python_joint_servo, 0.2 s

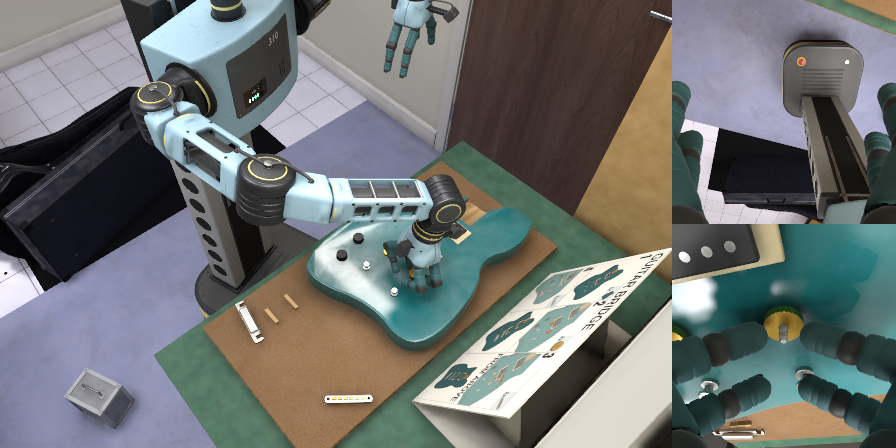R joints 91 16 -106 60 -85 91 -108, 553 -152 67, -13 -22 -97, 87 -49 0, 16, tips 19 -16 109, 19 16 109, -19 16 109, -19 -16 109. L joints 140 61 -110 123 -57 98 -30, 350 218 300, 0 0 -100, 0 -100 0, 112, tips 19 66 131, 19 -66 131, -19 -66 131, -19 66 131. Torso joints 699. Base. Camera 765 -709 1016, -34 50 -80, 85 53 -3
right.servo_j([1.595, 0.282, -1.855, 1.049, -1.484, 1.584, -1.880])
right.gripper.move(0.016)
right.move_thumb(0.019, -0.016, 0.109)
right.move_index(0.019, 0.016, 0.109)
right.move_middle(-0.019, 0.016, 0.109)
right.move_ring(-0.019, -0.016, 0.109)
left.servo_j([2.451, 1.067, -1.919, 2.144, -0.995, 1.718, -0.523])
left.gripper.move(0.112)
left.move_thumb(0.019, 0.066, 0.131)
left.move_index(0.019, -0.066, 0.131)
left.move_middle(-0.019, -0.066, 0.131)
left.move_ring(-0.019, 0.066, 0.131)
torso.move(0.699)
base.move(0.000, 0.000, 0.000)

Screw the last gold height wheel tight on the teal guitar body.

right.servo_j([1.627, 0.340, -1.881, 1.205, -1.606, 1.485, -2.409])
right.move_ring(-0.019, -0.015, 0.109)
